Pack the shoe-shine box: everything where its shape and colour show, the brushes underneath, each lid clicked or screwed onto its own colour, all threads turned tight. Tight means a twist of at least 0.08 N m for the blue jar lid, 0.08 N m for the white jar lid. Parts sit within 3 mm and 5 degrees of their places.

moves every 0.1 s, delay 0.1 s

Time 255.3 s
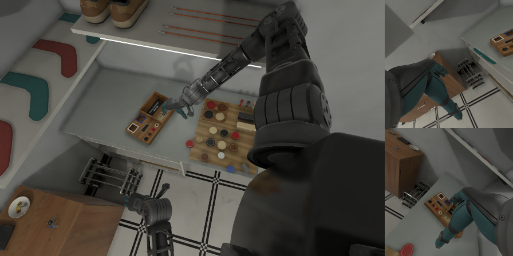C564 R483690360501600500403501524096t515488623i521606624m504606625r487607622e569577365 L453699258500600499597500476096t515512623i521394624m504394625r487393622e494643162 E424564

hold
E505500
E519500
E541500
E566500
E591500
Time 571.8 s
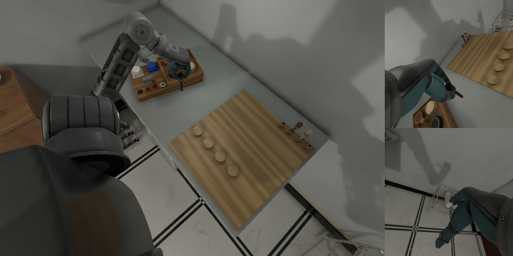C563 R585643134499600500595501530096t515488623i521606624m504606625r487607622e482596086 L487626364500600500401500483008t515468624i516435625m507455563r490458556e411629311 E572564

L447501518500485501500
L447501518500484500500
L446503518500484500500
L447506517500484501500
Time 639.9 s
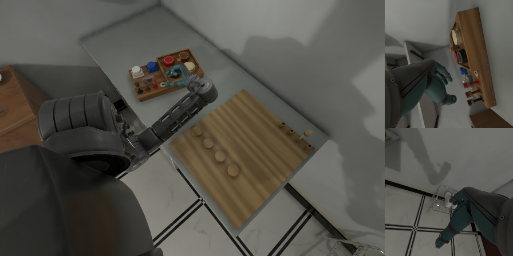C563 R585643134499600500595501530096t515488623i521606624m504606625r487607622e482596086 L478645376409537519482504402037t515479625i524427626m507427625r490460566e447647291 E572564

L552499481499518501500e506501499
L552499481500518500500e501499511
L551500480500518500500e502498512
L551500480500519500500e505498514
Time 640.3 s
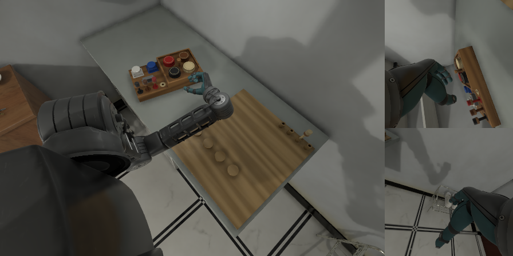C563 R585643134499600500595501530096t515488623i521606624m504606625r487607622e482596086 L500645368417537542456504410037t515479625i524427626m507427625r490460566e449647291 E572564

L551500479500519500500e507497516
L550500479500518500500e511498511
L550500479499518500500e515499503
L550501478499518500500
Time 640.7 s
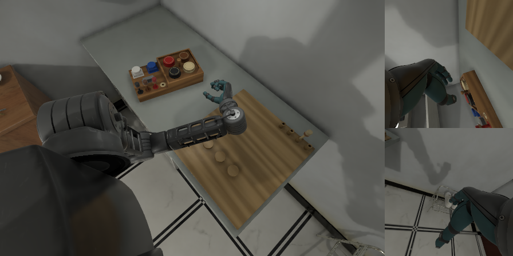C563 R585644134499600500595501530096t515488623i521606624m504606625r487607622e482596086 L526645359434536565431503428037t515479625i524427626m507427625r490460566e454647297 E572564

L550501478500519500500e515498506
L549501478500519500500e515497509
L549500479500518500500e517496512
L549501479499518500500e518496509
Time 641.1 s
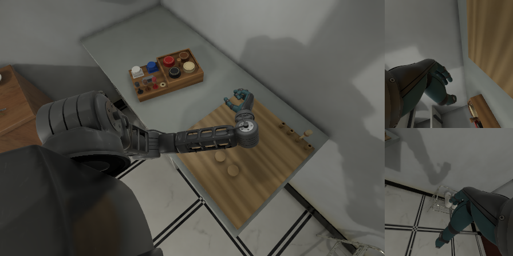C563 R585644134499600500595501530096t515488623i521606624m504606625r487607622e482596086 L545645351451536579416503446037t515479625i524427626m507427625r490460566e459646298 E572564

L549501478499519501500e518496505
L548502478500519501500
L548503478500519500500
L548504478499519500500
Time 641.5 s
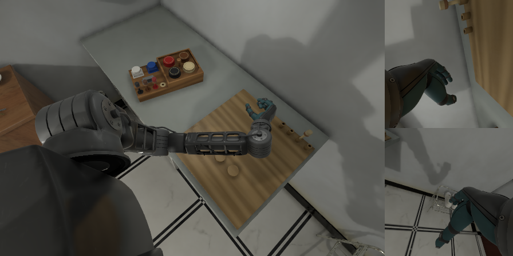C563 R585643134499600500595501530096t515488623i521606624m504606625r487607622e482596086 L569646340477536590403501475037t515479625i524427626m507427625r490460566e470644301 E572564

L548505477499518500500
L548505476499518500500
L548506476499519500500e520492508
L547506477500519500500e521488515
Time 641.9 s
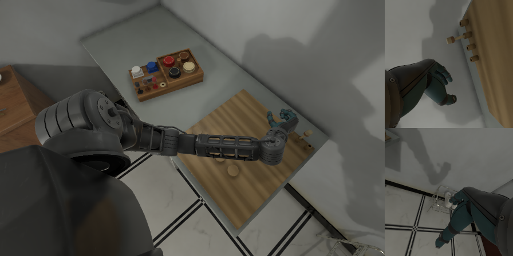C563 R585643134499600500595501530096t515488623i521606624m504606625r487607622e482596086 L588648331498537593400500498037t515479625i524427626m507427625r490460566e476642300 E572564

L547507478500519500500e522487512
L546506478499518500500e522488505
L544507478499518500500
L538505481499515500500e520488503
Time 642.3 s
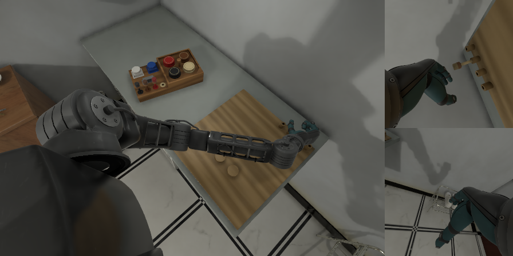C563 R585644134499600500595501530096t515488623i521606624m504606625r487607622e482596086 L609651321522537590403500524037t515479625i524427626m507427625r490460566e486637304 E572564

L529504486499512500500e518487508
L518502492499508500500e512489510
L507502498
hold
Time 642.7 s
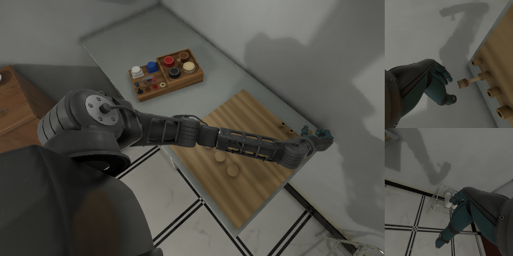C563 R585644134499600500595501530096t515488623i521606624m504606625r487607622e482596086 L620652316536537586408500538037t515479625i524427626m507427625r490460566e494632306 E572564

hold
hold
L501510502t500499500i500501500m500501501
L502521502m500501501
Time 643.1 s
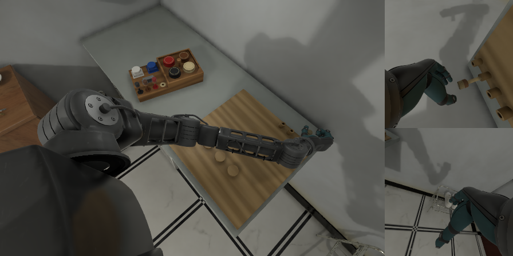C563 R585644134499600500595501530096t515488623i521606624m504606625r487607622e482596086 L621653316536538585408500539037t515479625i524427626m507427625r490460566e494632307 E572564

L501523501m500501500
L500519500
L500511500
L500504500
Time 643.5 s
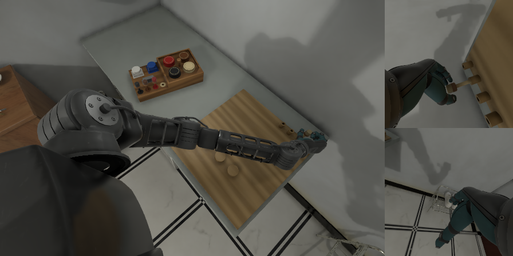C563 R585644134499600500595501530096t515488623i521606624m504606625r487607622e482596086 L621662317536537586408500538035t515478625i524428626m506428625r490460566e494633305 E572564

L500500500
hold
Lt500494500i500506500m500505500
hold
Lt500494500i500506500m500505500
Lt500494500i500506500m500505500
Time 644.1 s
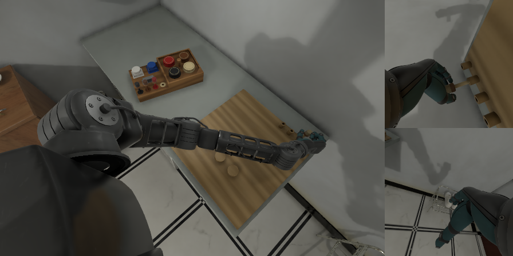C563 R585644134499600500595501530096t515488623i521606624m504606625r487607622e482596086 L621662317536538585408500539027t515474625i524432626m506432625r490460566e494633305 E572564

Lt500495500i500506500m500505500
Lt500500499i500502500m500505500
Lt500496499i499503499m500501500
Lt501491498i499505499m500502499r500500499
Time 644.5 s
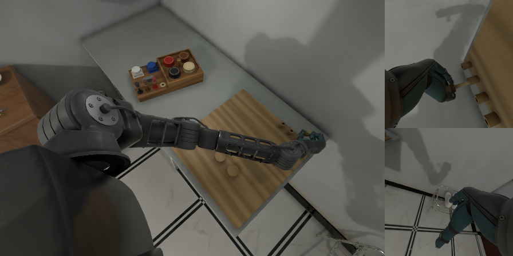C563 R585644134499600500595501530096t515488623i521606624m504606625r487607622e482596086 L621662317536538585408500539021t515472625i524436626m507437626r490460566e494633305 E572564

Lt501489498i499505499r500500497
Lm500503498
Li499506498r500500497
Lr500500497
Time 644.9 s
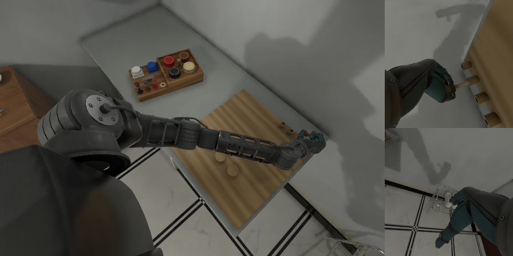C563 R585644134499600500595501530096t515488623i521606624m504606625r487607622e482596086 L621662317536538585408500539019t515470625i524436626m507436625r490459563e494633305 E572564

hold
L500499500r500500497
L500491500
L500482500
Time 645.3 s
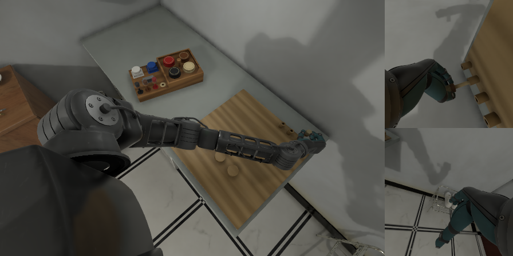C563 R585644134499600500595501530096t515488623i521606624m504606625r487607622e482596086 L621662317536538585408500539019t515471625i524436626m507437625r490459560e494633305 E572564

L500476501r500499498
L499473501
L493469504500497500500
L484468510501494500500
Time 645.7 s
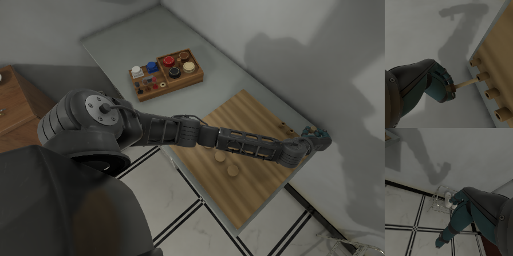C563 R585644134499600500595501530096t515488623i521606624m504606625r487607622e482596086 L621653317536538585408500539019t515471625i524436626m507437625r490459558e494632307 E572564

L471475518501490500500
L460486525500487500500
L455494528500485500500e475508511
L454498529500484500500e475507510
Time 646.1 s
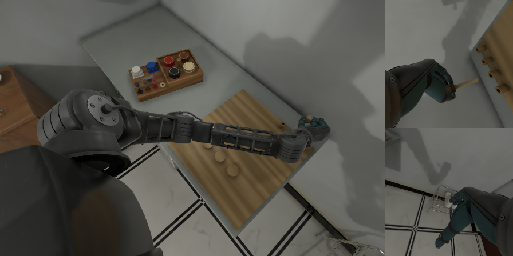C563 R585644134499600500595501530096t515488623i521606624m504606625r487607622e482596086 L609642324524537590403500526019t515471625i524436626m507437625r490458558e488634311 E572564

L455499529500483500500e476507508
L454500529501483500500
L454500529501483500500
L453500528500484500500
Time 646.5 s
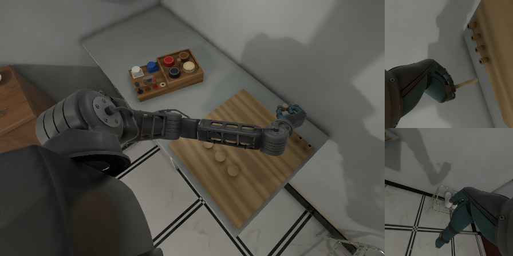C563 R585643134499600500595501530096t515488623i521606624m504606625r487607622e482596086 L588641337503537593400500503019t515471625i524436626m507437625r490458558e477636315 E572564

L453499528500484500500
L453499527500484500500
L453499527501483500500
L452500526501483500500
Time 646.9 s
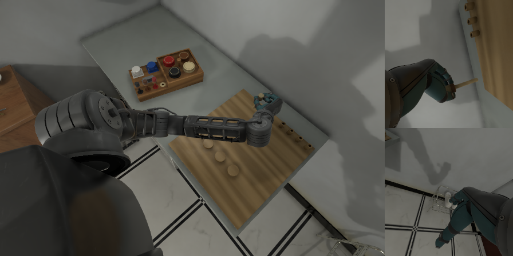C563 R585643134499600500595501530096t515488623i521606624m504606625r487607622e482596086 L567641349482537591402501480019t515471625i524436626m507437625r490458558e466638317 E572564

L452500526500484501500
L452499525500484501500e476497507
L452499525500484500500
L452499525500484500500
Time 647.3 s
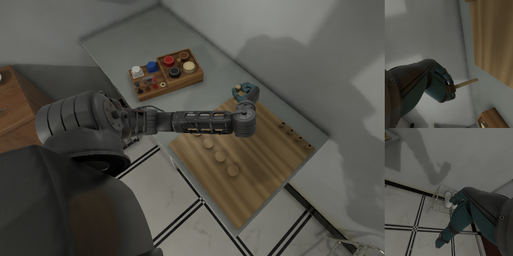C563 R585643134499600500595501530096t515488623i521606624m504606625r487607622e482596086 L546641359460537584410500457019t515471625i524436626m507437625r490458558e456638320 E572564

L451500525500484500500
L450500524501483500500
L450499524501483500500
L450499524500484501500
